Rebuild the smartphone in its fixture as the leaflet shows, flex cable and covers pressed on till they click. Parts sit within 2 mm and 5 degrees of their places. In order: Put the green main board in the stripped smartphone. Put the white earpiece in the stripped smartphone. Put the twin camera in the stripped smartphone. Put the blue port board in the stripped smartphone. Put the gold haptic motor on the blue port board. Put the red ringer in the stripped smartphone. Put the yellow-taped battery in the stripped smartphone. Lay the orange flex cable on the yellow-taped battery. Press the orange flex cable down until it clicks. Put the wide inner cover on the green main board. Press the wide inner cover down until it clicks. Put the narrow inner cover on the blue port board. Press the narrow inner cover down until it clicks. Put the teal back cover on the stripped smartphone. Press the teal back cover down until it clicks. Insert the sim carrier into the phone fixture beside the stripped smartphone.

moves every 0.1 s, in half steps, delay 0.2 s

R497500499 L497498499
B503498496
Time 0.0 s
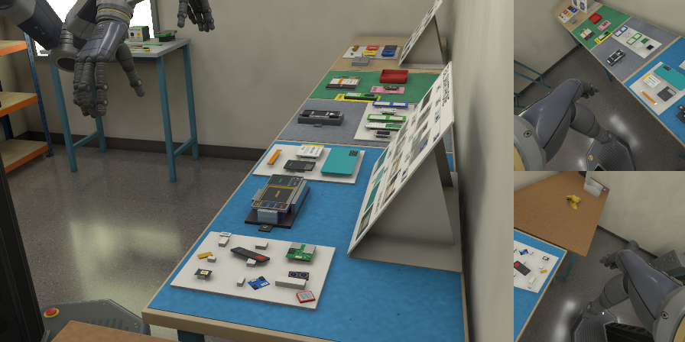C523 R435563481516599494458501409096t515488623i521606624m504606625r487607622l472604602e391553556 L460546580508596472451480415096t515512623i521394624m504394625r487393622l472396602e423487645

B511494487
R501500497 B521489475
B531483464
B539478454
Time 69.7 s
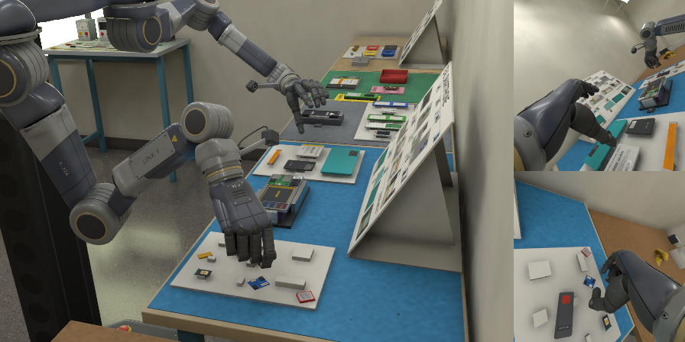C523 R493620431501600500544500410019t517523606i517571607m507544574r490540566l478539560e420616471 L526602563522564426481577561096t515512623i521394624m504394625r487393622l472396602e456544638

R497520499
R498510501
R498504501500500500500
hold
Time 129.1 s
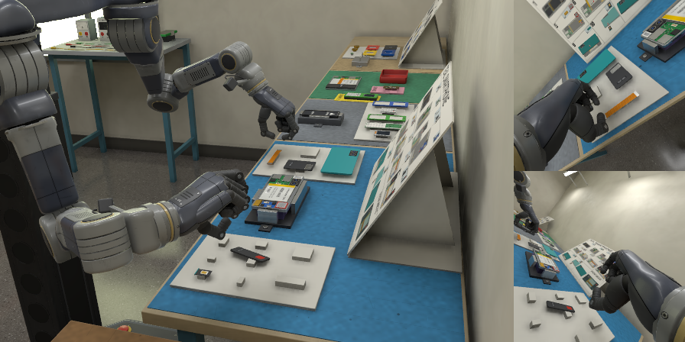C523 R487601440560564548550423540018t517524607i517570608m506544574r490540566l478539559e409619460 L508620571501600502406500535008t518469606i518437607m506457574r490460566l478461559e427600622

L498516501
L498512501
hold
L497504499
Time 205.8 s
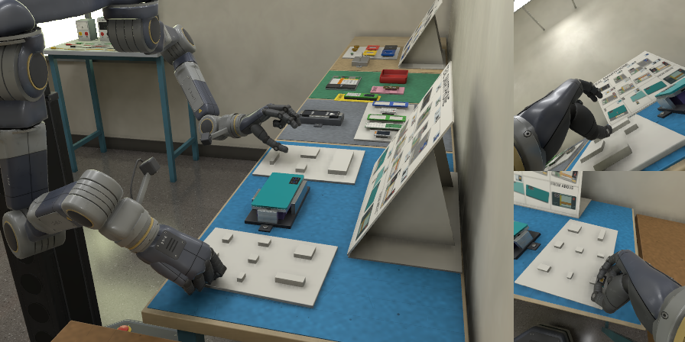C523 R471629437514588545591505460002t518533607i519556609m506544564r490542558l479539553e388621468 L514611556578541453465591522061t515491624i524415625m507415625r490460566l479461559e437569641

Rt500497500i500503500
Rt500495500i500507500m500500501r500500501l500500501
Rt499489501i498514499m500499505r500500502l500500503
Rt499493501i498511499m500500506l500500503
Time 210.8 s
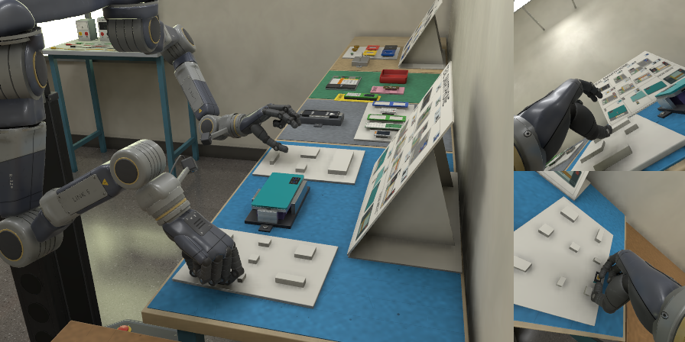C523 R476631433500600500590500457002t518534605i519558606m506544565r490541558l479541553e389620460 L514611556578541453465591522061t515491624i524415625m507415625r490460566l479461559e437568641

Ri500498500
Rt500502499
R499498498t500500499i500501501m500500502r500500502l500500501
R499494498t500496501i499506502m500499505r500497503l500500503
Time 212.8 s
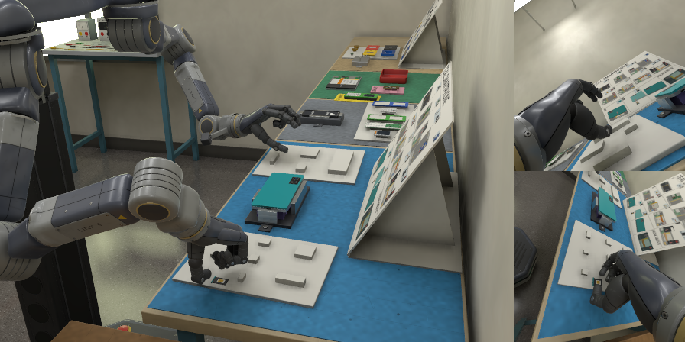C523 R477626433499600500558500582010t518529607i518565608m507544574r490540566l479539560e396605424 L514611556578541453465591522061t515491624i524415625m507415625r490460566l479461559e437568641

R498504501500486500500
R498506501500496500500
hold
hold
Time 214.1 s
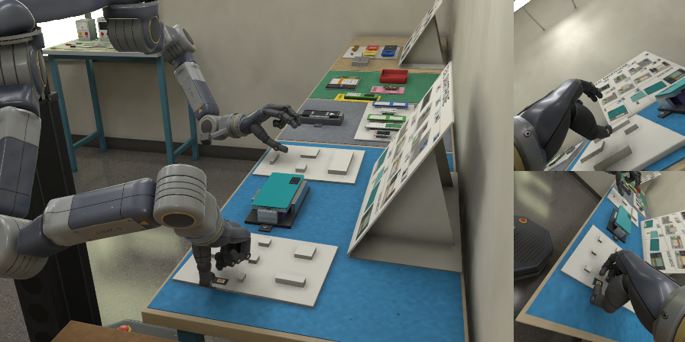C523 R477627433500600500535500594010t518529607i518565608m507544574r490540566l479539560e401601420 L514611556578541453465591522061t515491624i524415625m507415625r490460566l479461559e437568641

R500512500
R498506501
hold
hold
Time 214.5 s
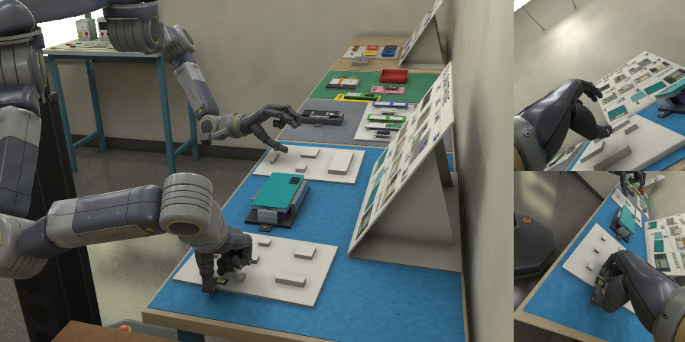C523 R478630434500600500531500595010t518529607i518565608m507544574r490540566l479539560e402601419 L514611556578541453465591522061t515491624i524415625m507415625r490460566l479461559e437568641

Rt500505500i500495500
hold
hold
Ri501495500
Rt500501500
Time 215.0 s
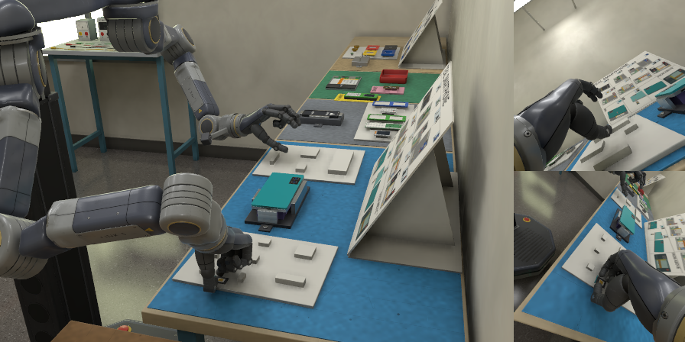C523 R478631434500600500531500595004t518533607i518561608m507544574r490540566l479539560e401601420 L514611556578541453465591522061t515491624i524415625m507415625r490460566l479461559e437568641

Rt500497500i500499500
Rt500500498i500498498m500500499r500500499l500500499
Rt500502498i500497498m500500497r500500497l501500497
R497498499t500504499i501496499
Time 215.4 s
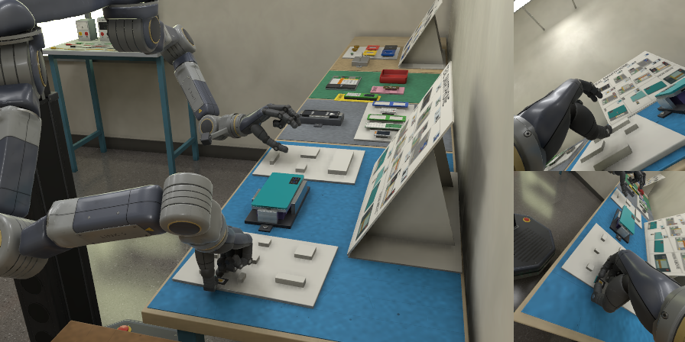C523 R478631434500600500531500595004t518533607i518559608m507544574r490540566l479539560e402601420 L514611556578541453465591522061t515491624i524415625m507415625r490460566l479461559e437568641

R497492499m500500497r500500497l501500497
R499484498m500500497r500500497l500500497
R500476500t500504498m500500497r500500497
R498478501m500500497r500500497l500501498
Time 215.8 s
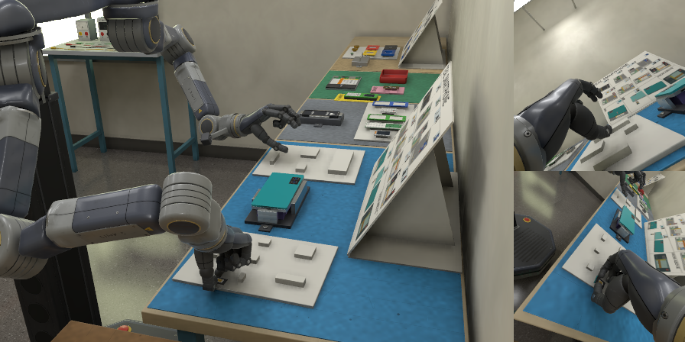C523 R477630434500600500531500595003t518533607i519559608m507544570r490540562l479539556e401601419 L514611556578541453465591522061t515491624i524415625m507415625r490460566l479461559e437568641

hold
Rm500500497r500501498l500501498
hold
hold
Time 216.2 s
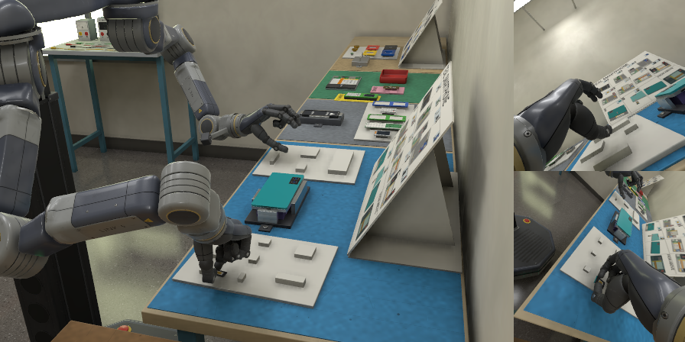C523 R478626434500600500531500595003t518533606i519559608m507544567r490540559l479540554e402600418 L514611556578541453465591522061t515491624i524415625m507415625r490460566l479461559e437568641

Rt500503499m500501499l501499500
hold
hold
Rl501500501
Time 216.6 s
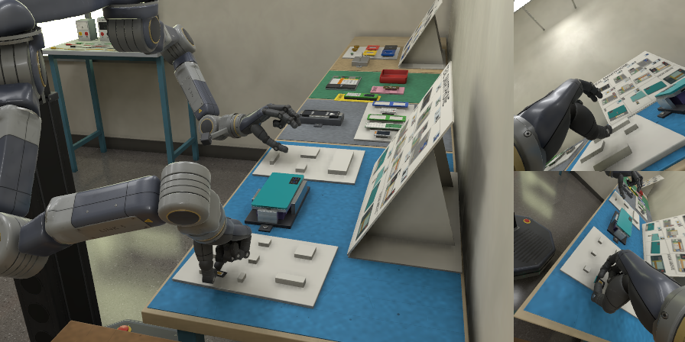C523 R478626434500600500531500595003t518533607i519559608m507544565r490541558l479540553e402600418 L514611556578541453465591522061t515491624i524415625m507415625r490460566l479461559e437568641

hold
Rt500502499
hold
R498498501
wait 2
R498476501
R500452504
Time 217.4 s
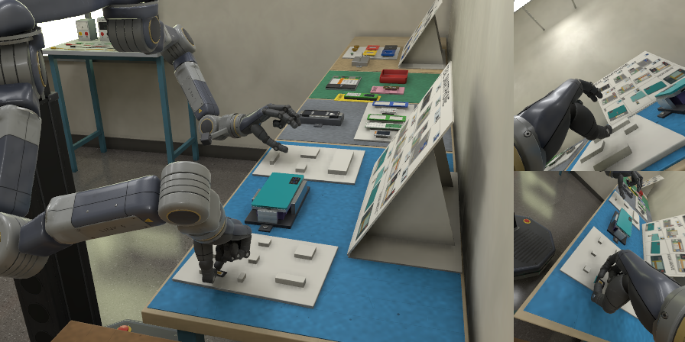C523 R478626434500600500531500595003t518533607i519559608m507545564r491541558l479540553e402600418 L514611556578541453465591522061t515491624i524415625m507415625r490460566l479461559e437568641

R504448529500498500500
R511458558
R516476580502496499500e524500507
R519492594504496498500e525506514
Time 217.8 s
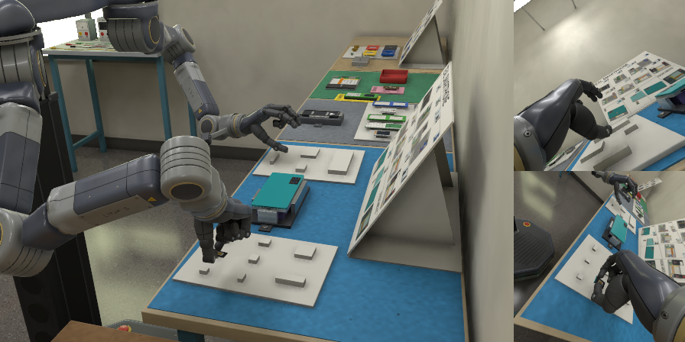C523 R479617440500600500530500595003t518533607i519559608m507545564r491541558l479540553e406598417 L514611556578541453465591522061t515491624i524415625m507415625r490460566l479461559e437568641

R517498600504496498500
R519498599504496498500
R519498599504496498500
R519500599504496498500
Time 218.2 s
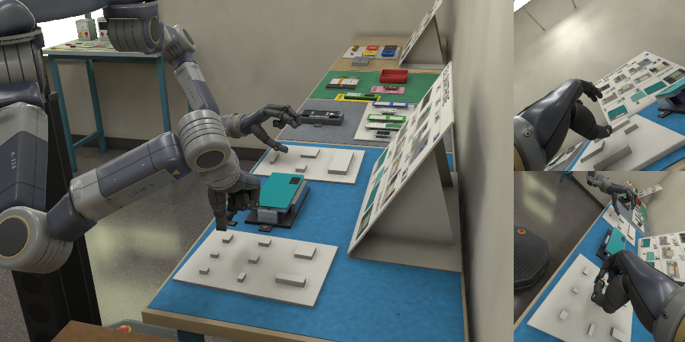C523 R482615459501600502527498596003t518533607i519559608m507545564r491541558l479540553e410599420 L514611556578541453465591522061t515491624i524415625m507415625r490460566l479461559e437568641

R519500599504496498500e543498520
R519498599502496499500
R519498599504496498500
R519500599504496498500
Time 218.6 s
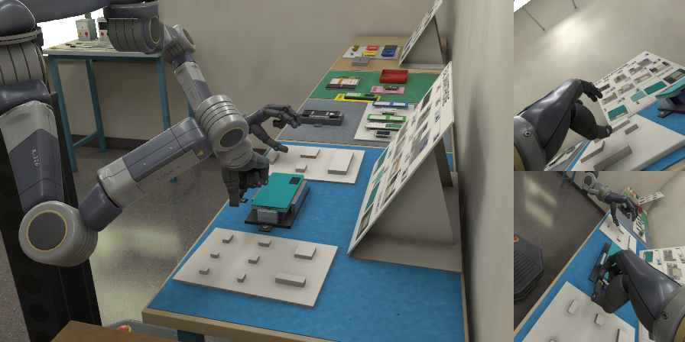C523 R487616481501600504524496597003t518533607i519559608m507545564r491541558l479540553e419600425 L514611556578541453465591522061t515491624i524415625m507415625r490460566l479461559e437568641

R518500597504496498500
R518498597504496498500
R519498594504496498500e552484533
R517500586504496498500
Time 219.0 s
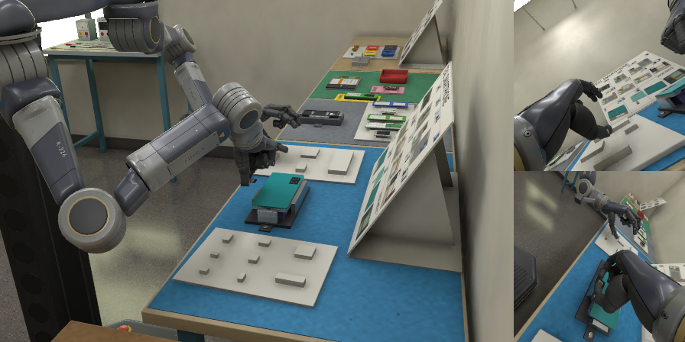C523 R491616503501600506521494598003t518533607i519559608m507545564r491541558l479540553e430598432 L514611556578541453465591522061t515491624i524415625m507415625r490460566l479461559e437568641

R514514560
R513528532
R507534510
R504530500
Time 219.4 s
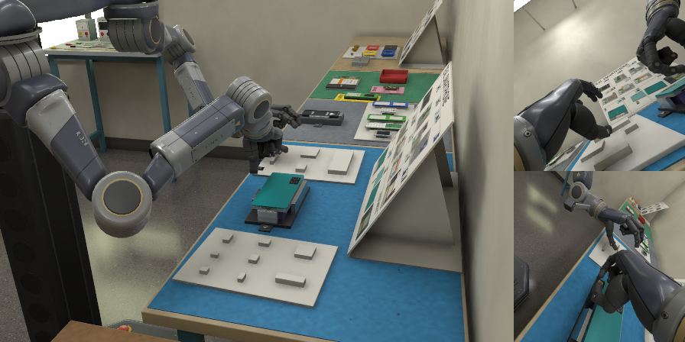C523 R495618520501600507519493598003t518533607i519559608m507545564r491541558l479540553e440596440 L514611556578541453465591522061t515491624i524415625m507415625r490460566l479461559e437568641

R503520496
R499510498
R499504498
hold
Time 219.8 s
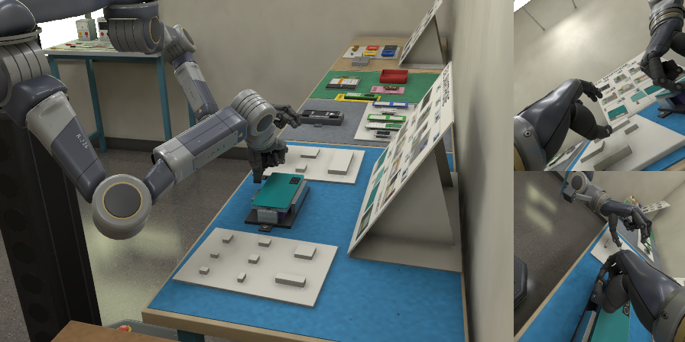C523 R496624520501600507519493598003t518533607i519559608m507545564r491541558l479540553e439598441 L514611556578541453465591522061t515491624i524415625m507415625r490460566l479461559e437568641

hold
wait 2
R499498498497500495500
R502500499494502492500
R502500499
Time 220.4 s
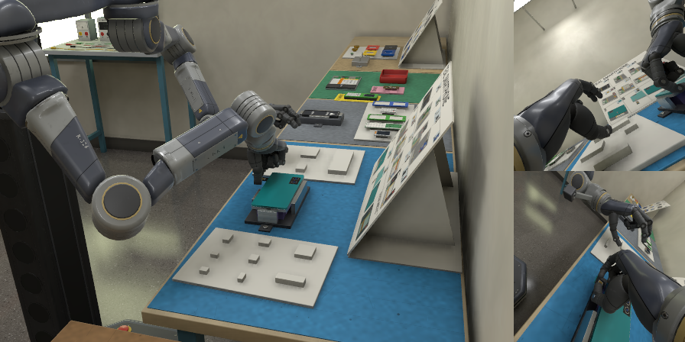C523 R496624520501600507519492598003t518533607i519559608m507545564r491541558l479540553e439598441 L514611556578541453465591522061t515491624i524415625m507415625r490460566l479461559e437568641

R499498498499500498500
R501498497
R501500497
R501500497
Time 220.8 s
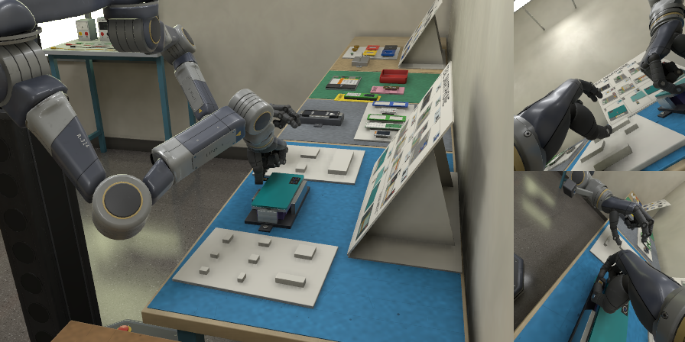C523 R497624520505600504519495598003t518533607i519559608m507545564r491541558l479540553e439598441 L514611556578541453465591522061t515491624i524415625m507415625r490460566l479461559e437568641

hold
R499498498
hold
hold
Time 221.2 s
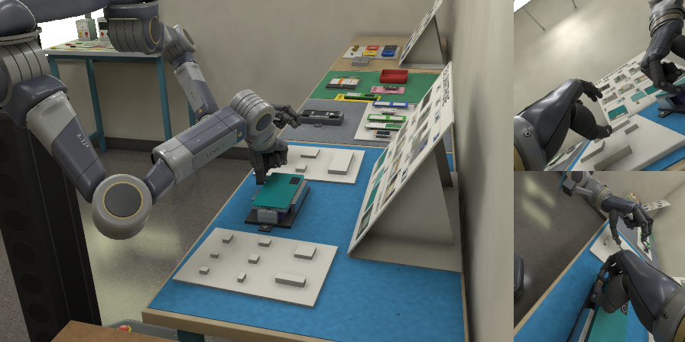C523 R498624520505600505519494598003t518533607i519559608m507545564r491541558l479540553e439598441 L514611556578541453465591522061t515491624i524415625m507415625r490460566l479461559e437568641

hold
R501500497
R504500498
R505498497
R504498495
hold
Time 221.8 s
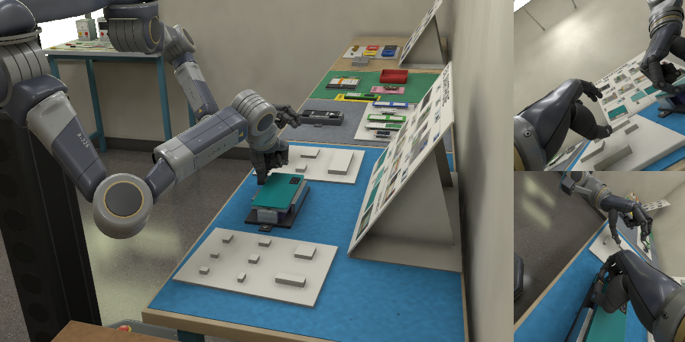C523 R499624519505600505519494598003t518533607i519559608m507545564r491541558l479540553e440597441 L514611556578541453465591522061t515491624i524415625m507415625r490460566l479461559e437568641

R503500496
hold
Rl500499500
hold
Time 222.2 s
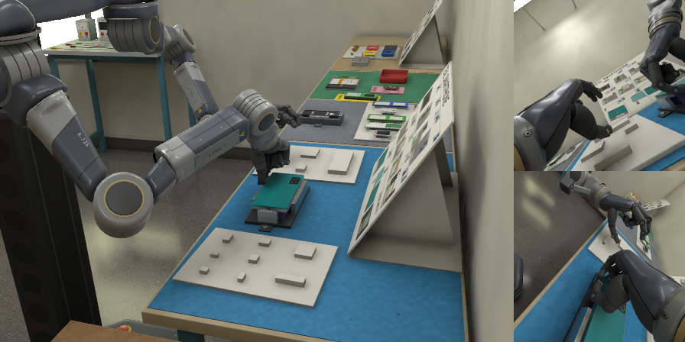C523 R499624519505600505519495598003t519533607i519558608m507545564r491541558l479540553e440597442 L514611556578541453465591522061t515491624i524415625m507415625r490460566l479461559e437568641

R501500497500506500500
R502498499500512500500t499501499l500499501
R502498499500514500500
R500498500502514499500
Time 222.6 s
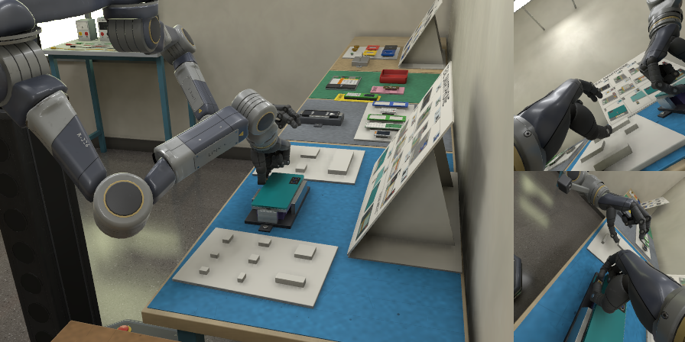C523 R499624519505600504523495597003t519533607i519558608m507545564r491541558l479539553e440597442 L514611556578541453465591522061t515491624i524415625m507415625r490460566l479461559e437569641

hold
R497498499500502500500
hold
hold
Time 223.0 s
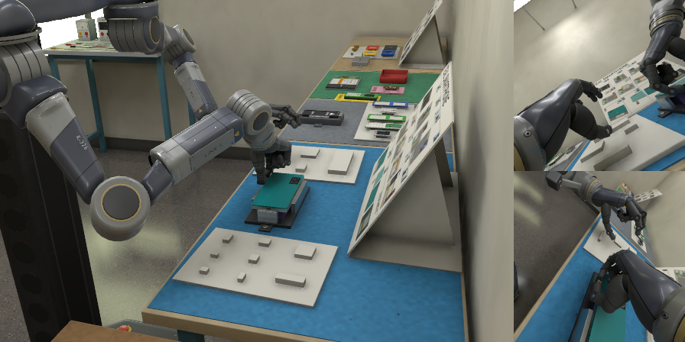C523 R500624519506600504530494595004t519533607i519558608m507545564r490541558l479538554e438598442 L514611556578541453465591522061t515491624i524415625m507415625r490460566l479461559e437568641

Ri500498499
Rt500501500i500500501
Rt500498500i500502500
Rt500497501i500503500
Rt500495500i500505499
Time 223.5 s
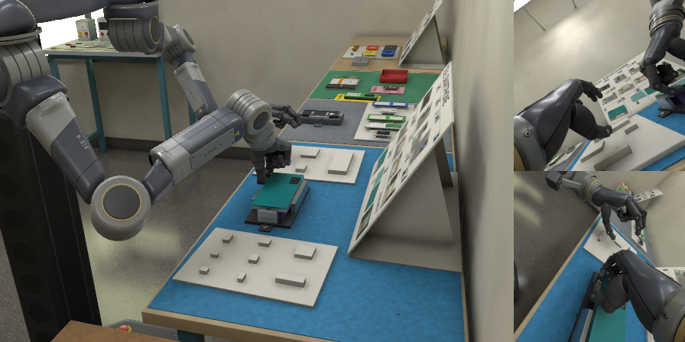C523 R500624519506600504530494595004t519533607i519558609m507545564r490541558l479538554e438598442 L514611556578541453465591522061t515491624i524415625m507415625r490460566l479461559e437568641

Rt499494501i499507500m500499502r500500502l500500501
R497500499t499495500i499506500m500499505r500500503l500500502
Rt498498499m500500506r500500504l500501504
Rt498499499m500500506r499500504
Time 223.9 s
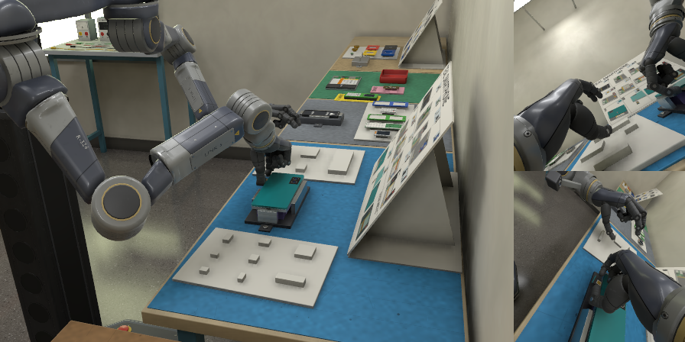C523 R500624519506600504530494595013t519527607i518565608m507544566r491541559l479538555e438598442 L514611556578541453465591522061t515491624i524415625m507415625r490460566l479461559e437568641

Rm500500505l500501503
R499498498r500500502
R499494498r500500502
R497490499t498500500
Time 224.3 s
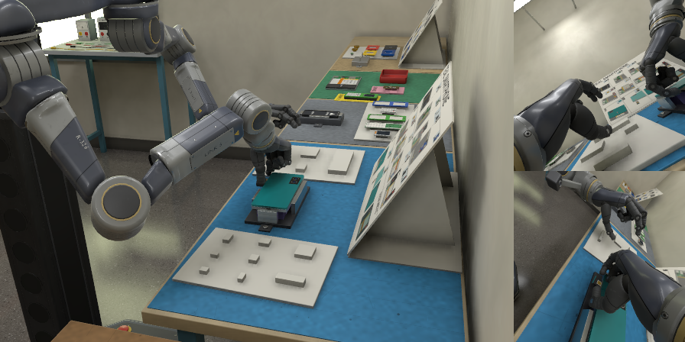C523 R500624519506600504530495595015t518525606i518567608m507544573r490541564l478539559e438598442 L514611556578541453465591522061t515491624i524415625m507415625r490460566l479461559e437568641

R497490499
R497492499t499500500
Rt501501500
hold
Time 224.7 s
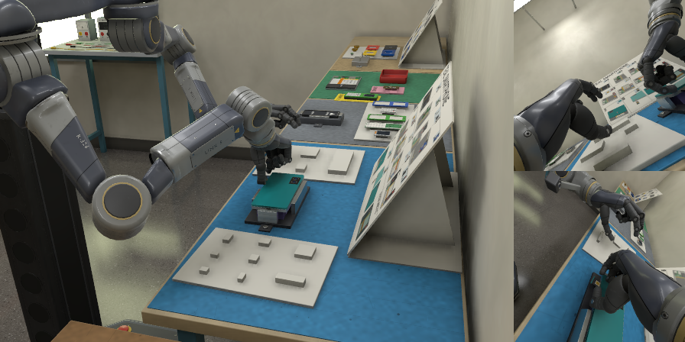C523 R500622519506600504530495595015t516525606i518567608m507544574r490541565l478539559e439598441 L514611556578541453465591522061t515491624i524415625m507415625r490460566l479461559e437568641

Rt501501500
R497498499
hold
hold
R496498497
Re502494495
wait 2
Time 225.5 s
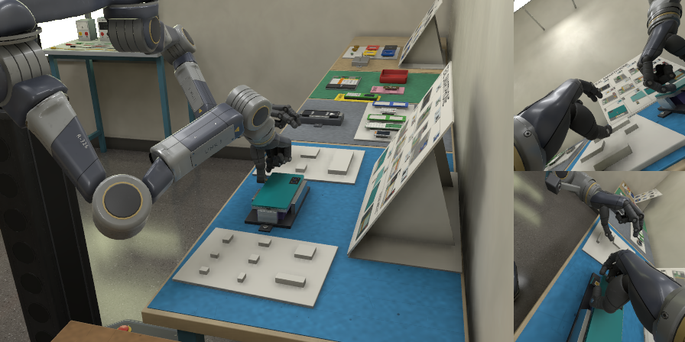C523 R500622519506600504530494595014t517526606i518567608m507544574r490541565l478539559e439598441 L514611556578541453465591522061t515491624i524415625m507415625r490460566l479461559e437568641

hold
R494500506499512503500
R491502514497522504500
R489502517498528505500
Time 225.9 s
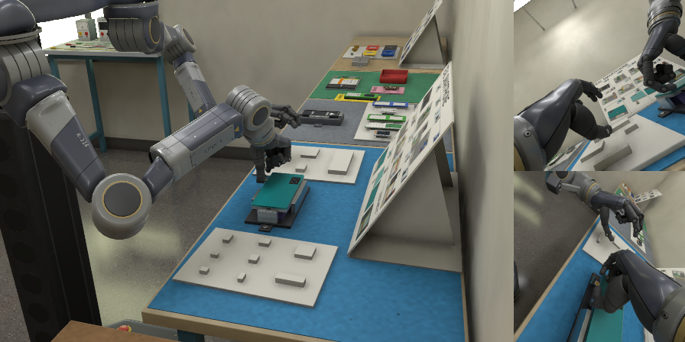C523 R499622519506600504530494595014t517526606i518567608m507544574r490541565l478539559e439597441 L514611556578541453465591522061t515491624i524415625m507415625r490460566l479461559e437568641

R487502518498532505500
R488502516496528505500
R491504512497522504500
R495508507499512503500
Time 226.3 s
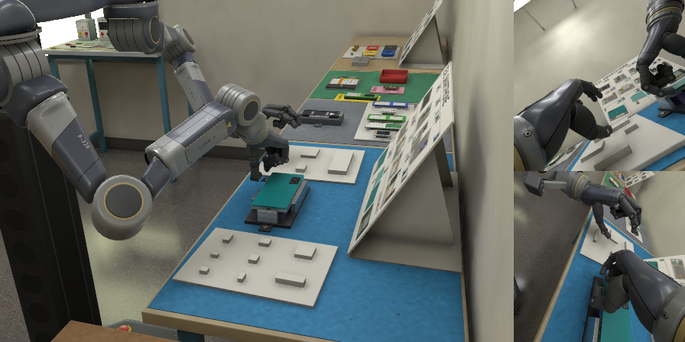C523 R498623523502600502549497587014t517526606i518567608m507544574r490541565l478539559e438599443 L514611556578541453465591522061t515491624i524415625m507415625r490460566l479461559e437568641

R498512501
R501514497
R501514497
hold
